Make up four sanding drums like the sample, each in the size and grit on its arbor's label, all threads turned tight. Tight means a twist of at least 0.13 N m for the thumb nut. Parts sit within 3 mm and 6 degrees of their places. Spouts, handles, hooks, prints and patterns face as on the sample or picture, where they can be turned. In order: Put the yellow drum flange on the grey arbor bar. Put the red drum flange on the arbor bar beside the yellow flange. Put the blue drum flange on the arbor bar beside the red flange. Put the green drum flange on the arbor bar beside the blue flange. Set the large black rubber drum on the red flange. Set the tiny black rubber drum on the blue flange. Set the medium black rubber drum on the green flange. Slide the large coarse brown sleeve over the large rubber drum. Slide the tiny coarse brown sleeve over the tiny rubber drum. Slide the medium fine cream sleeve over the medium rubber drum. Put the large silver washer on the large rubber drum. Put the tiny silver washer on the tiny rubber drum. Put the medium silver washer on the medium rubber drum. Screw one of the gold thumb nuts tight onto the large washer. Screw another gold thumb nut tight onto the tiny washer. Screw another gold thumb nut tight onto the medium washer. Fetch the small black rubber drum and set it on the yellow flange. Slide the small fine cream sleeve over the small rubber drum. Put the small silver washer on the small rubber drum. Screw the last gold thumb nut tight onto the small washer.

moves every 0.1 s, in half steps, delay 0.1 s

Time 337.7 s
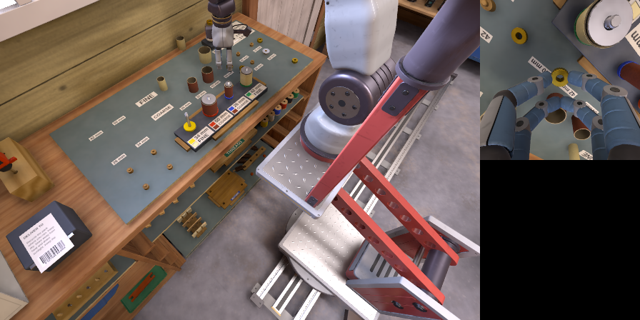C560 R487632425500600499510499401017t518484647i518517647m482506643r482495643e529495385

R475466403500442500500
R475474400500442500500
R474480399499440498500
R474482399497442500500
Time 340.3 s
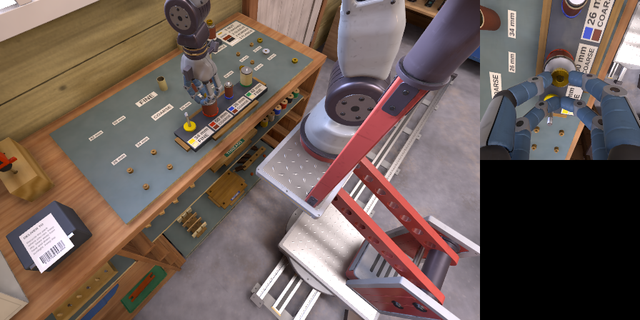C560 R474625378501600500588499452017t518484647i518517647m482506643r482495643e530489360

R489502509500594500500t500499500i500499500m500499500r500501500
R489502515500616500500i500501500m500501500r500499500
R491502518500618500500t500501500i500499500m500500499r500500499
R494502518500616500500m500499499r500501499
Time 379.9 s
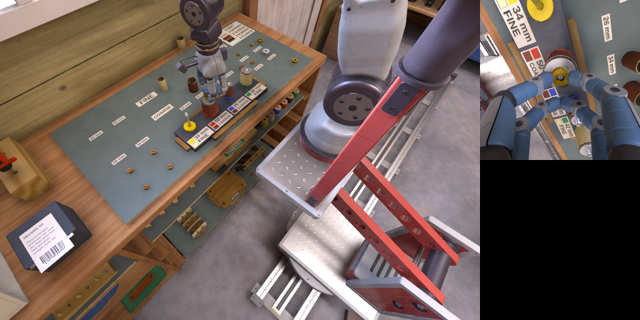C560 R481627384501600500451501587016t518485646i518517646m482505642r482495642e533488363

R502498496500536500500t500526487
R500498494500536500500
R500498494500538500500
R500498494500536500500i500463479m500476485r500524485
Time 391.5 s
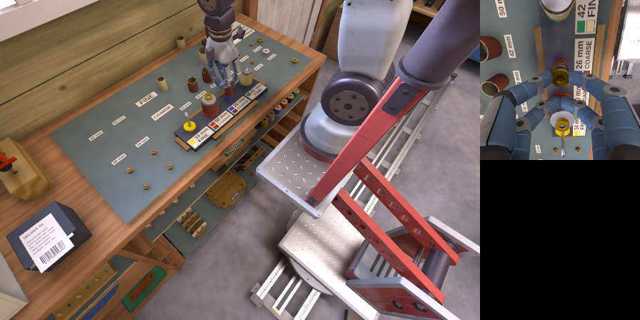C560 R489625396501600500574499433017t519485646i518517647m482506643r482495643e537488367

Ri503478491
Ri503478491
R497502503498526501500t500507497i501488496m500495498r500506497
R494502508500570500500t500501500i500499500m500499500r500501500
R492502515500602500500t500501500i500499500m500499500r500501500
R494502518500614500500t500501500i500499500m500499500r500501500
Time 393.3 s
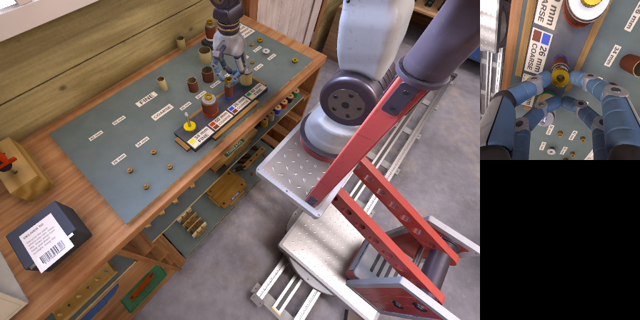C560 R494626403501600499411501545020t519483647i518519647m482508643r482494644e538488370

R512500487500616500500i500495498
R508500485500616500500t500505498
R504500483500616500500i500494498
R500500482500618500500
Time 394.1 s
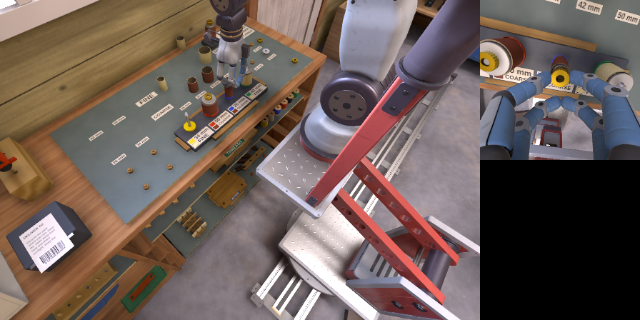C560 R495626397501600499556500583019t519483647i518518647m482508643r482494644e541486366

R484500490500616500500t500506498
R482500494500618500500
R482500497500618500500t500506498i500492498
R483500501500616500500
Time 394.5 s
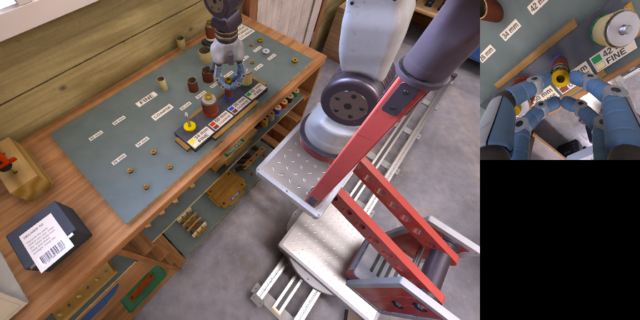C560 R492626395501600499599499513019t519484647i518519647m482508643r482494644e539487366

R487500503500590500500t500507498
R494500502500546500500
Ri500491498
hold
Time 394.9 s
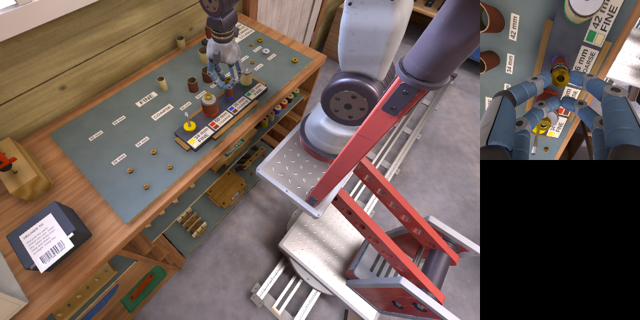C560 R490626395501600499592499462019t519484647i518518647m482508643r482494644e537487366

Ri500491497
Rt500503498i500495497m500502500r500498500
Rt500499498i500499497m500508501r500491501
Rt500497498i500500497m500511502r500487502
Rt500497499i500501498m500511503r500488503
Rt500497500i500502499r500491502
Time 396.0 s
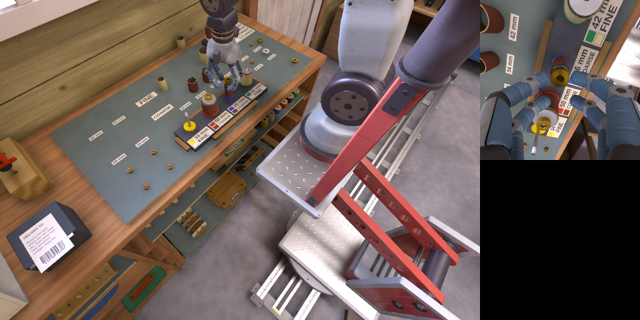C560 R490626395501600499593499462029t518478646i518522646m482522646r482478646e537487366

hold
R503500497500476500500
R510500497500430500500
R517500499500396500500
R518500503500384500500
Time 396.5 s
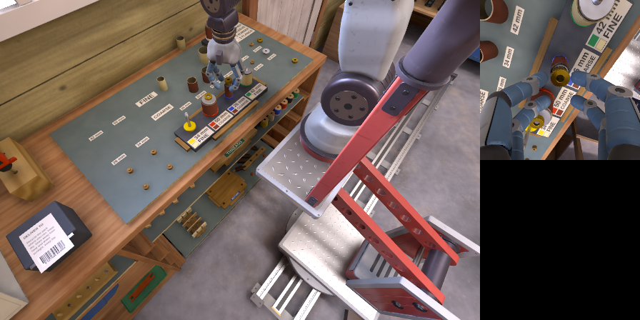C560 R491626395501600499599499484028t518478646i518522647m482522646r482478646e538487366

R518500506500384500500
R516500507500384500500
R515500511500384500500
R512500514500384500500
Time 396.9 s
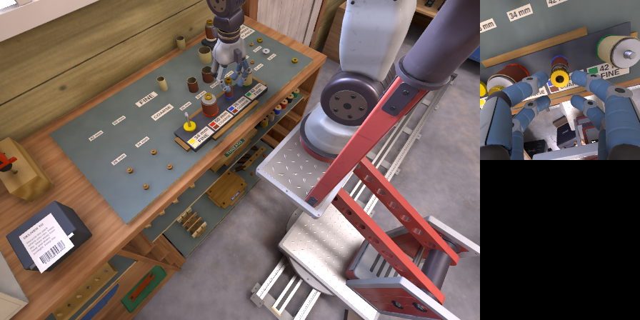C560 R495626396501600499577500563028t518478646i518522647m482522646r482478646e540487366

R509500516500382500500
R504500517500382500500
R500500518500384500500
R497500518500384500500
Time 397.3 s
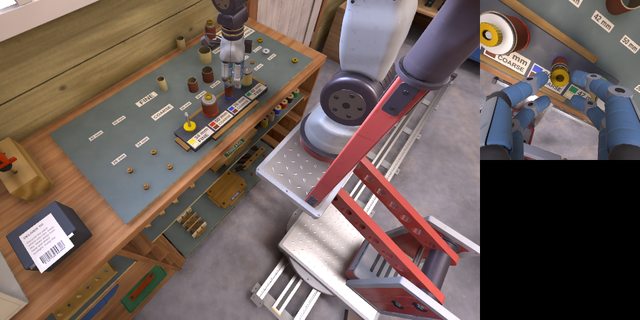C560 R496626399501600500503500600028t518478646i518522647m482522646r482478646e541487367

R493500516500384500500
R489500515499384498500
R486500512499382498500
R485500510498382501500
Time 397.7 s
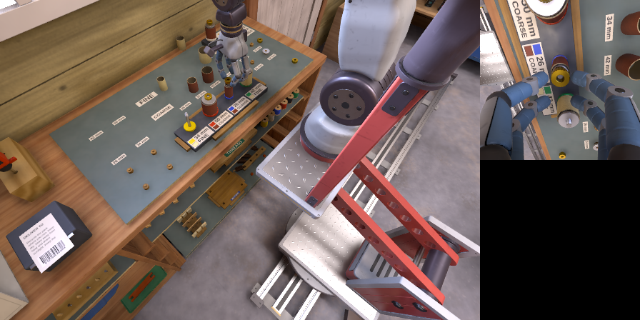C560 R495626403501600500427501568028t518478646i518522647m482522646r482478646e539487369

R484500506498384501500
R481500503500384500500
R480500498500384500500
R484500493500384500500
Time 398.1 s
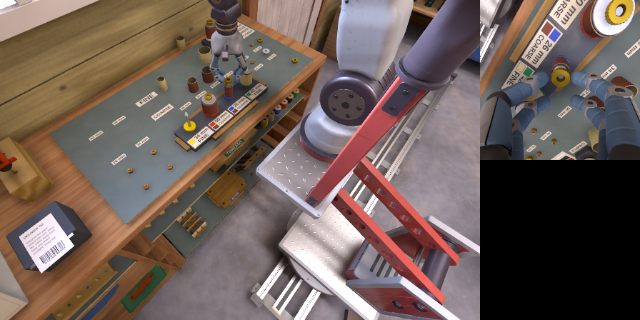C560 R492626404501600499401501490028t518478646i518522647m482522646r482478646e537488370

R485500489500384500500
R486500486500382500500
R490500485498384501500
R494498484498384501500
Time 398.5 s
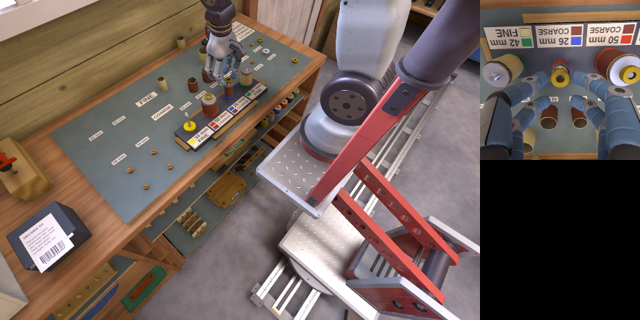C560 R488626402501600500442500418028t518478646i518522647m482522646r482478646e535489370

R497498481500384500500
R500500482500384500500
R504500483500384500500
R508500485498384501500
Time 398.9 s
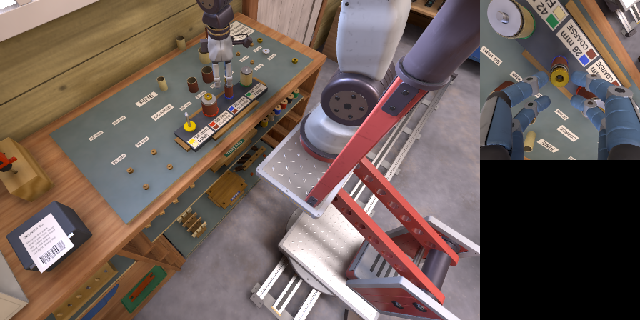C560 R487626398501600500523499403028t518478646i518522647m482522646r482478646e536488368

R508500488500408500500
R503500495500454500500
R502500499
hold
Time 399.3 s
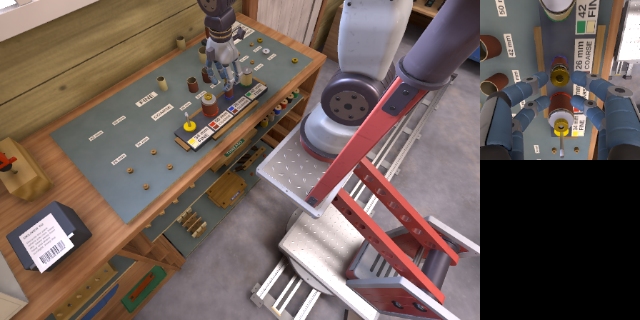C560 R489626396501600500576499435028t518478646i518522647m482522646r482478646e537488367

R500500500500500500500
R500500500500502500500t500503500i500497500m500497500r500503500
R500500500500508500500t500505500i500495500m500496500r500505500
R498500501500514500500m500496500
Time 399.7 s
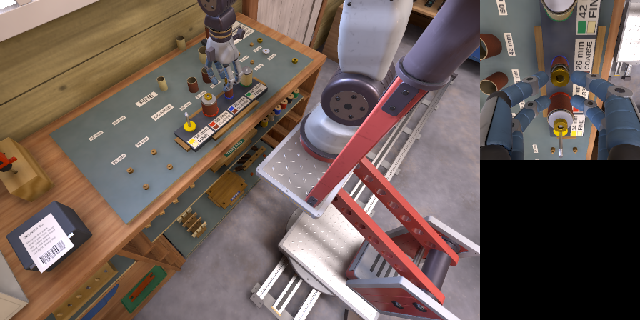C560 R489626396501600499576499435027t518479646i518522647m482522646r482479646e537488367

R497500503500516500500t500505500i500495500m500496500r500505500
R497500505500536500500t500502499i500497499m500498499r500502499
R495500510500574500500t500507498i500489496m500491497r500509497
R493500514500604500500t500511495i500482492m500485493r500515493
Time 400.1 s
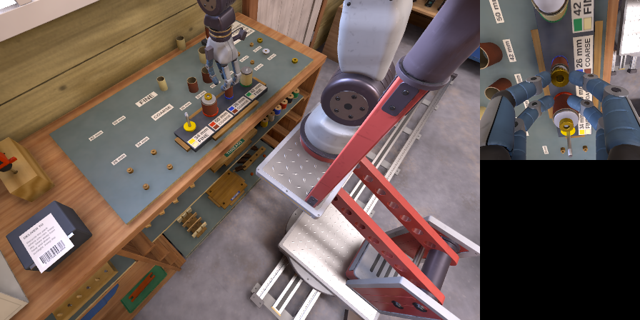C560 R488626397501600499565499424020t518482647i518519647m482517646r482484646e536488367

R494500518500614500500t500513494i500480492m500484493r500516493
R497500518500614500500t500514494i500480492m500488495r500512495
R503500519502614499500
R507500518502614499500t500513495
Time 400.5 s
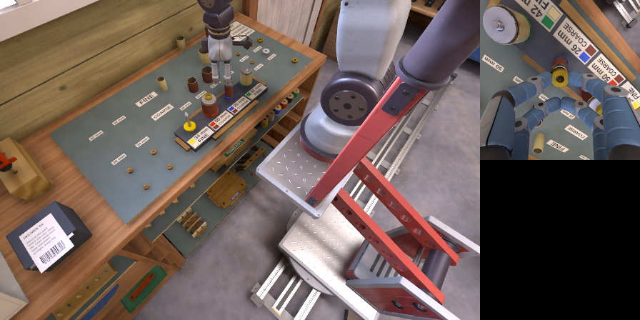C560 R487626400501600499491499400017t518484646i518517646m482507642r482495642e535488369

R510500515500614500500m500492497
R512500514500614500500
R515500511500614500500
R516500507502614499500t500512495i500481492m500494497r500506497
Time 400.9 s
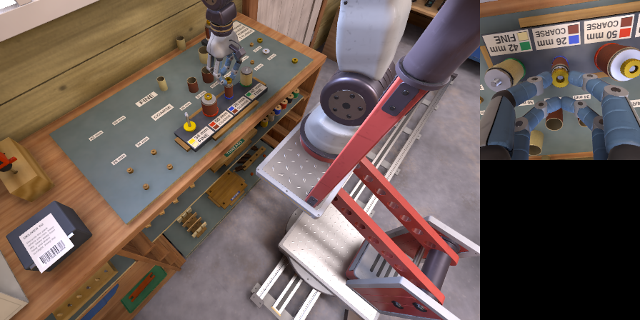C560 R489626403501600499420500440017t518484646i518517646m482506642r482495642e536488370

R518500503502616499500t500511496i500481493m500494498r500506498
R518500500500614500500i500482493m500495498r500505498
R519498497500614500500
R518500493500614500500t500510496i500483494r500505498
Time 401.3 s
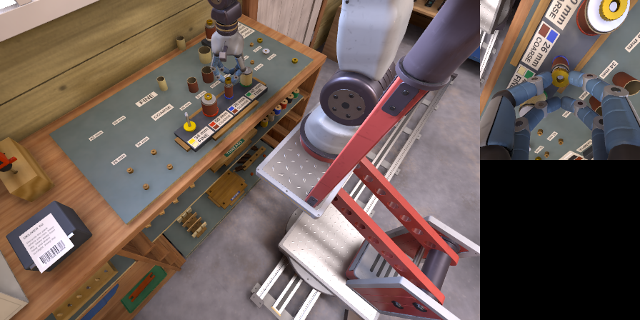C560 R493626404501600499402501519017t518484646i518517646m482507643r482494643e538488370

R515500490502614499500i500484494m500496498r500504498
R512500487502614499500t500509497i500485495m500497499r500503499
R510500484500614500500m500498499
R506500482500614500500i500486495r500502499
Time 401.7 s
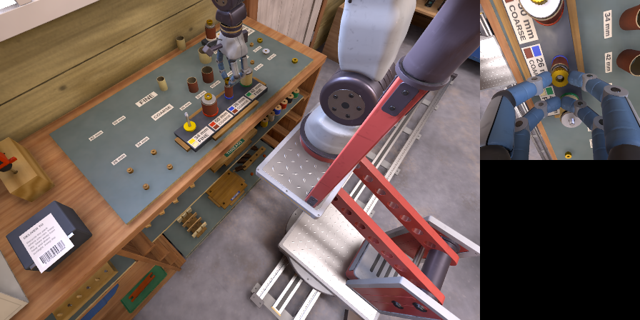C560 R496626402501600500448501586017t519484646i518517646m482507643r482494643e540487368

R503500482500616500500i500487495m500498499
R500500482500616500500t500508497i500488496m500499500r500501500
R496500483500614500500i500489496
R491500484500614500500m500500501r500500499
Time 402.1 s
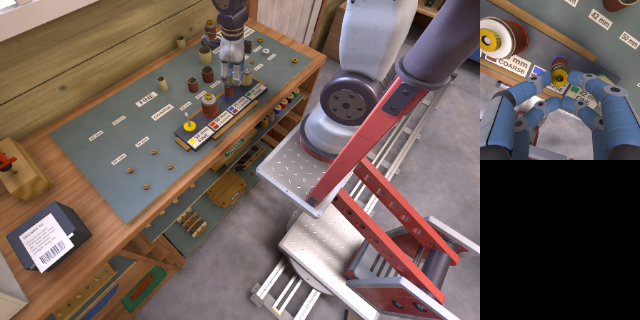C560 R496626398501600500529500596018t519483647i518517646m482507643r482494643e541486367

R488500486500614500500t500508497i500490497r500500499
R485500489500614500500t500507497m500501500r500499500
R484500493499616498500
R483500496500616500500
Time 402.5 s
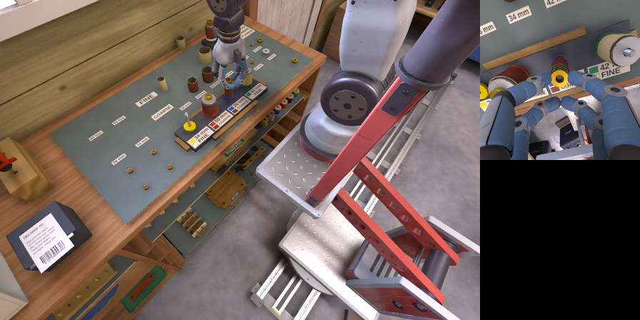C560 R493626395501600500594499533018t519483647i518517647m482508644r482493643e539487366

R482500500500614500500t500508497i500488496m500498499r500501500
R486500502500590500500t500510497i500486495m500496499r500504499
R493500501500546500500t500510496i500485494m500495498r500505498
Rm500497498r500504498
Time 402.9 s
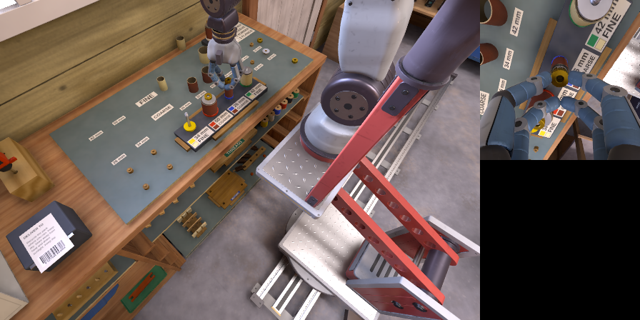C560 R490626395501600499594499467018t519483646i518517647m482508643r482493643e538487366

R500500500t500509497i500487495m500498499r500502499
Rt500508497i500488496m500499500r500501500
R500500500500498500500t500504499i500494498m500499500
R500500500500496500500t500501500i500499500m500499500r500501500
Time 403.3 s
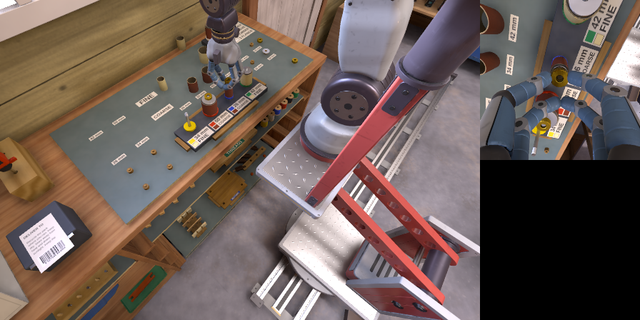C560 R490626395501600499592499462018t519483647i518517647m482508643r482494643e537487366

R502500499500494500500t500499500i500501500m500500499r500500499
R502500499500492500500m500501500r500499500
R502500499500486500500t500499500i500501500
R502500499500480500500m500502500r500498500
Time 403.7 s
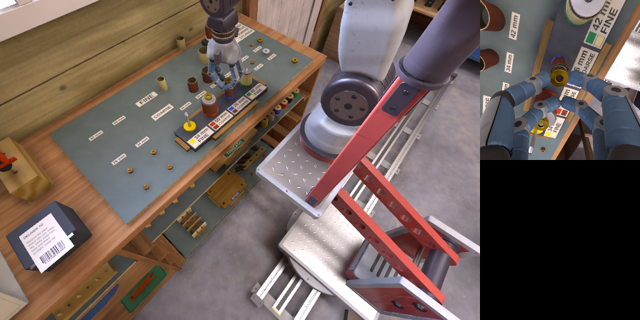C560 R490626395501600499594499466021t519482647i518518647m482508643r482493643e538487366

R506500498500456500500t500495499i500505499m500505500r500494500
R513500500500420500500m500510502r500489502
R517500501500396500500t500497500i500504500m500510503r500489503
R518500503500388500500i500501501m500508503r500491503
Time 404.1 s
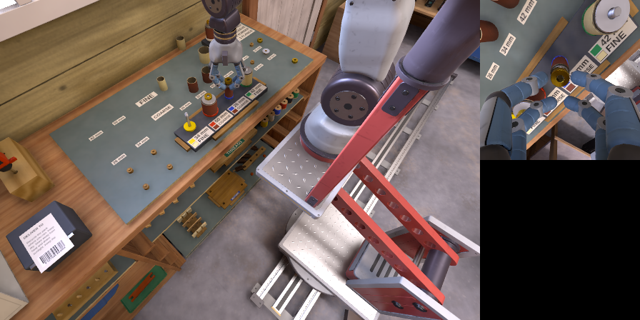C560 R492626395501600500600499509029t519477646i518522646m482515644r482486644e538487366

R516500507500386500500m500505502
R515500511500386500500i500499500m500503501r500497501
R512500514500386500500
R510500515500386500500
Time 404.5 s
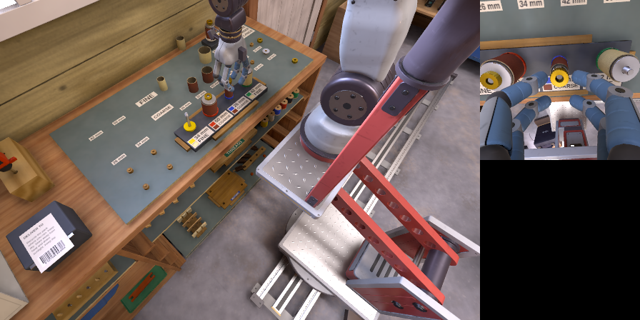C560 R495626397501600500561500579030t519477647i518523647m482521647r482479646e540486366

R506500516499386498500m500501500r500499500
R501500517499386498500
R497500518500386500500
R496500517498388501500
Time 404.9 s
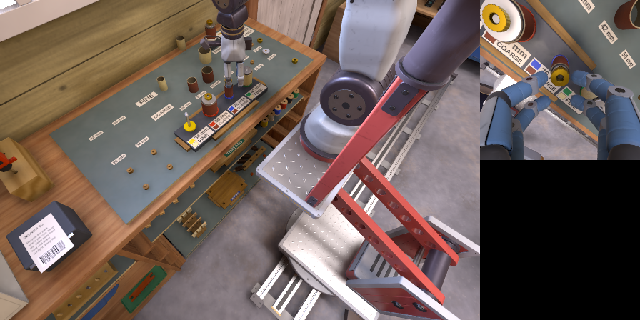C560 R496626400501600499482501598029t519477647i518522647m482522647r482478647e540487367

R492500515500388500500
R488500513500386500500
R485500510500386500500
R484500509500386500500
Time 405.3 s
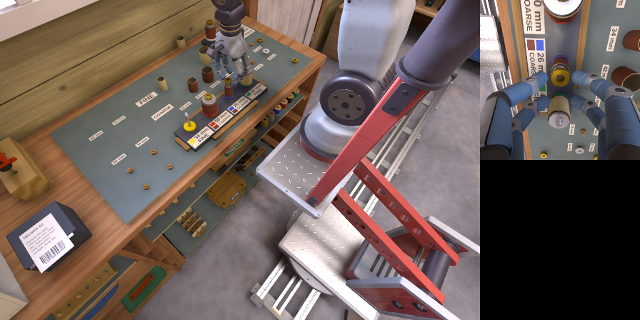C560 R494626403501600499415501553029t519477647i518522647m482522647r482478647e539487369

R484500503500386500500
R483500501500386500500
R482500497498388501500
R484500493498388501500
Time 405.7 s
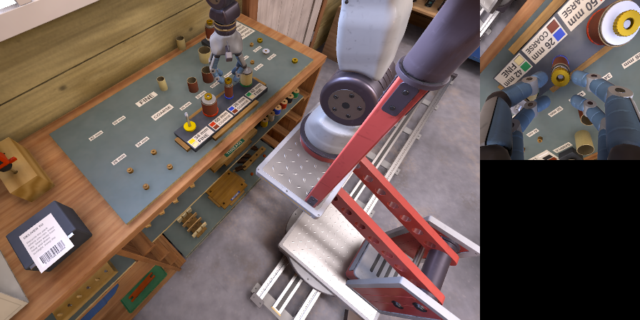C560 R491626404501600500404501473029t519477647i518522647m482522647r482478647e537488370

R485500489500386500500
R488500486500386500500
R490500485500386500500
R494500484500386500500
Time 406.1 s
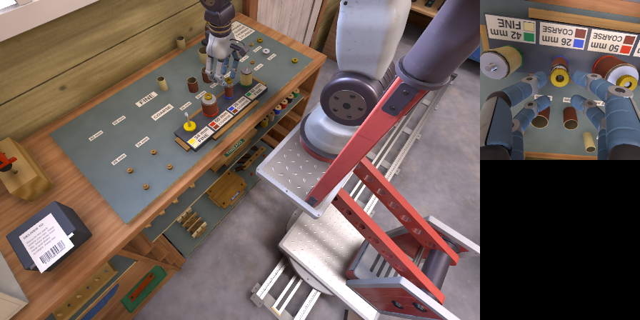C560 R488626402501600499454500411029t519477647i518522647m482522647r482478647e535489370

R499500483500386500500
R501500483500388500500
R504500483500388500500
R507500484500386500500
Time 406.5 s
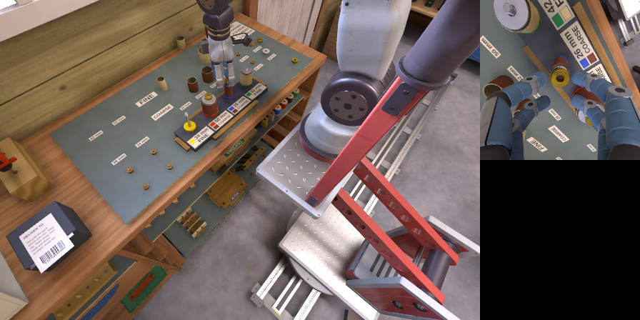C560 R488626398501600500535499406029t519477647i518522647m482522647r482478647e535488368

R508500488498412501500
R505500496498456501500
R503500500500488500500
R500500500
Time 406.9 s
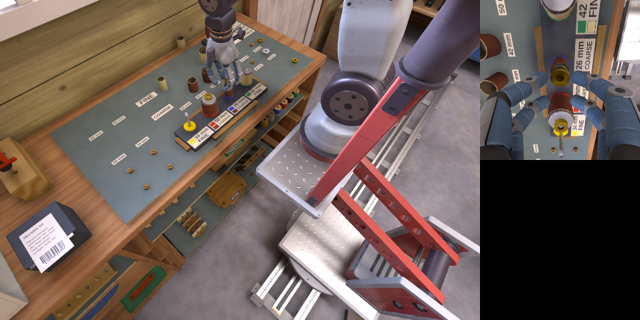C560 R489626396501600499576499435029t519477647i518522647m482522647r482478647e537488367

hold
R500500500500504500500t500504500i500496500m500496500r500503500
R500500500500508500500t500505500i500495500m500495500r500505500
R498500501500512500500t500505500i500495500m500495500
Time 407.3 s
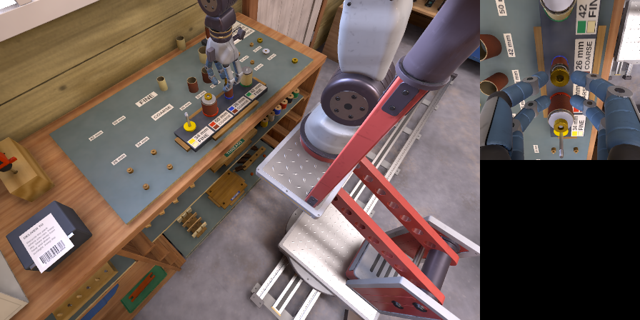C560 R489626396501600500575499434026t519479647i518521647m482521647r482479647e537488367

R497500503500514500500t500505500i500495500m500496500r500505500
R497500505500538500500t500505498i500493498m500493498r500506498
R493502511500576500500t500510496i500485494m500487495r500512495
R493502514500604500500t500513494i500480491m500484492r500515493
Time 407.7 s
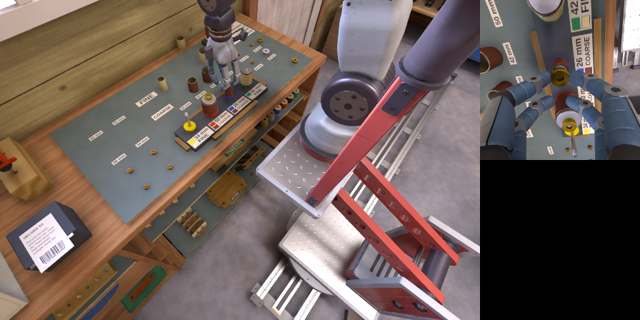C560 R488626397501600500559499419020t519483647i518518647m482514646r482486646e536488367

R496500517500612500500t500511495i500482492m500488494
R497500518500614500500t500513495i500480492m500491497r500509497
R503500519500614500500m500492497r500508497
R507498518500614500500t500513495i500479492
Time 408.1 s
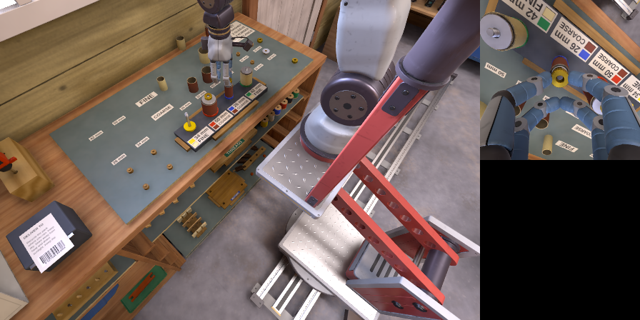C560 R487626400501600499481499402017t518484646i518517646m482505642r482494642e535488369

R509498516502614499500i500480493
R512500514502616499500t500511496i500482493m500494497r500506497
R515500511500616500500t500510496i500483493m500495498r500505498
R516500507500614500500t500509497i500484494m500497499r500504499
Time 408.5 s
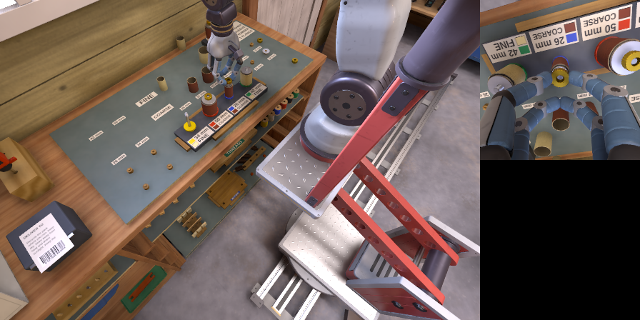C560 R490626403501600500414501449017t518484646i518517647m482505643r482494643e536489370

R518500503500614500500i500485495m500498499r500503499
R518500500500614500500t500508497i500486495m500498499r500502499
R519500497500614500500i500487495m500499499r500501499
R518500493502614499500t500507498i500488496m500499500r500500499
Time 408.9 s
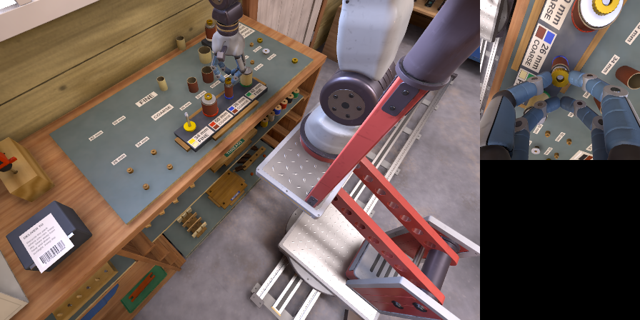C560 R493626404501600499404501529018t518484646i518517647m482506643r482493643e538488370

R515500490502614499500t500506498i500489496m500501500r500499500
R511500485500614500500
R510500484500614500500r500501500
R506500482500616500500
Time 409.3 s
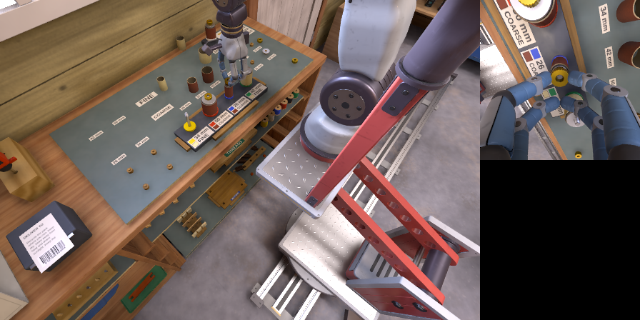C560 R496626401501600500458501591018t518483647i518517647m482507643r482492643e540487369

R503500482500616500500t500508497i500488496m500498500r500502500
R499500483500614500500
R493500482500614500500
R490500485500614500500
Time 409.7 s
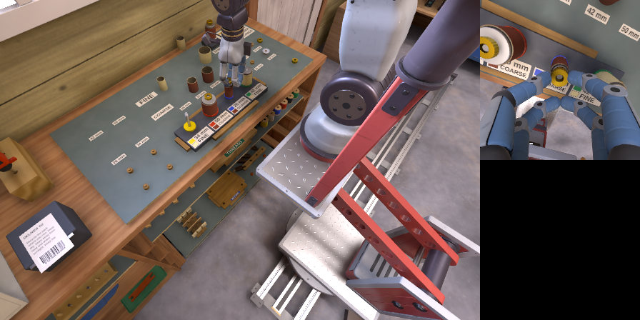C560 R496626398501600500539500592018t518483647i518517647m482507644r482493643e541487367

R488500486500616500500t500507498i500490497m500501500r500499500
R485500489500616500500t500506498i500491497
R484500493500614500500m500502500r500498500
R482500497500614500500t500505498i499492497r500498501
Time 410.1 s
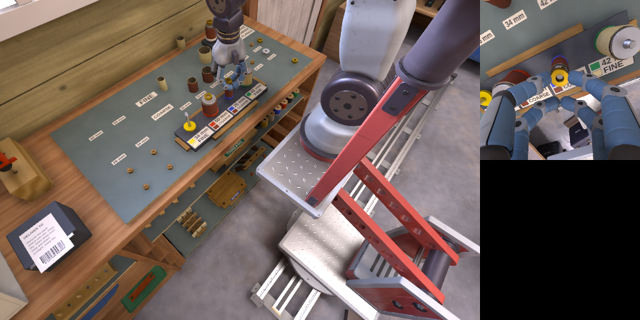C560 R493626395501600500595499532018t518483647i518517647m482508644r482492644e540487366

R483500501500614500500
R487500503500590500500t500506498i499490497m500499500r500501500
R493500501500546500500t500507497i499489496r500502499
Rt500508497i499488496m500497499r500503499
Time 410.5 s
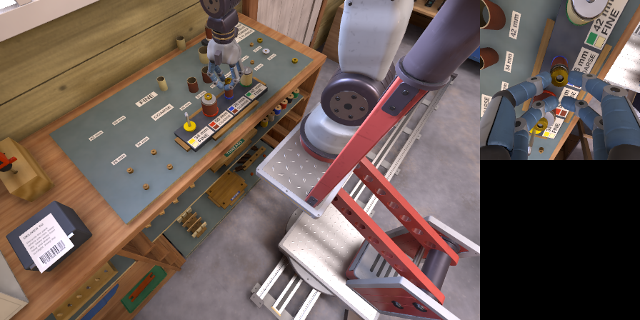C560 R490626395501600499593499463018t518483647i518517647m482508644r482491644e537487366

R500500500i499489496
Ri499489496
Rt500504499i500494498m500499500r500501500
R500500500500498500500t501500500i500499500m500501500r500499500
R500500500500494500500t500499500i500501500
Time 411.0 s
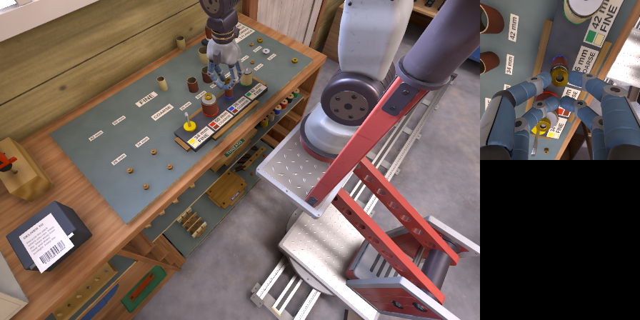C560 R490626395501600499593499462018t518483647i518517647m482507643r482492644e537487366

R502500499500492500500m500502500r500498500
R502500499500486500500t500499500i500501500r500498500
R504500499500478500500m500502500r500498500
R507500499500456500500t500495500i500505500m500506501r500494501
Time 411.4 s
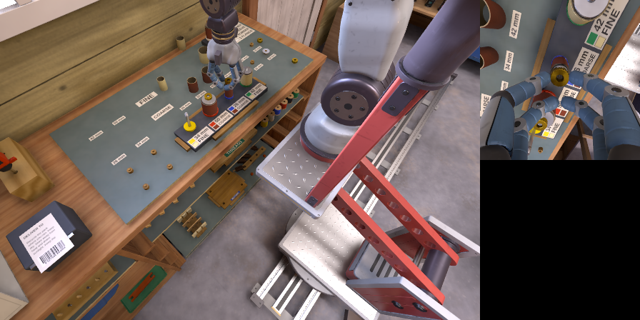C560 R490626395501600500595499470022t518481647i518519647m482509643r482490644e537487366

R513500500500422500500m500510502r500491502
R516500500500396500500i500503499m500510502r500491502
R518500503500388500500t500500499m500508502r500493502
R516500507500386500500t500501500i500499500r500495501
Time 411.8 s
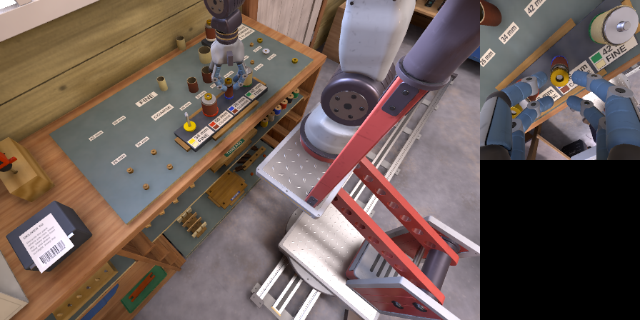C560 R493626395501600500596499529030t518477647i518523647m482518645r482482645e539487366

R515500511500386500500t500501500m500503501
R512500514500386500500
R509500516500386500500
R506500516499386498500
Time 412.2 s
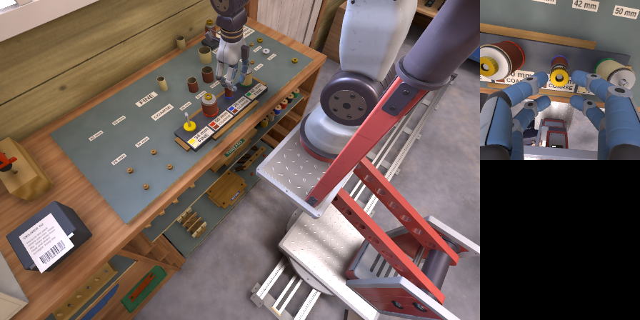C560 R496626397501600500543500590029t518478647i518522647m482521646r482478646e540486366

R501500517499386498500
R499500517500386500500
R496500517500388500500m500501500
R492500515500388500500
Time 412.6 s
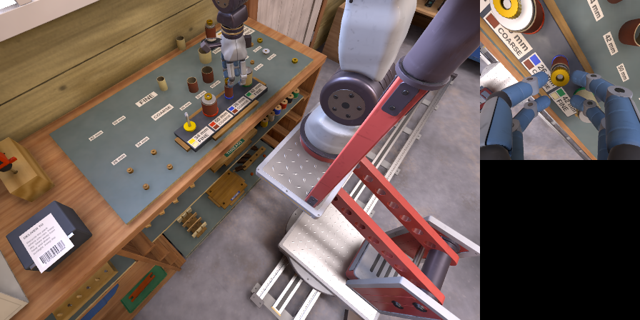C560 R496626401501600500462501593028t518478647i518522647m482521646r482478646e540487368

R488500513498386501500
R486500512498386501500
R484500509500386500500
R483500504500386500500
